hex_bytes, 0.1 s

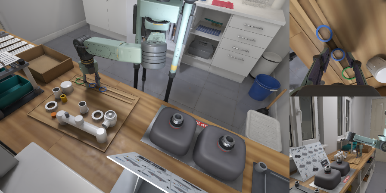R -257 626 691, 0 100 0, -81 0 -59, 52. Base. Camera 659, 5 72 69, 100 -7 0

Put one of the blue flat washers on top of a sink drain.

800800800800800800ABD800800800
